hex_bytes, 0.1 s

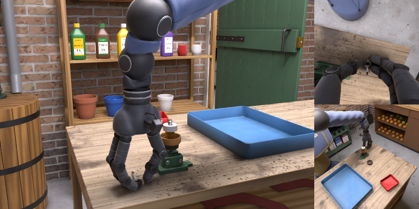R -44 330 648, 0 100 0, -86 0 -51, 24, tips 0 -24 177, 15 23 178, -15 23 178. Camera 352, 0 24 97, 100 0 0

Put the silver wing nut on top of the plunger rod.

8007FD802800800800E748008277FF8007DA8008007E1800
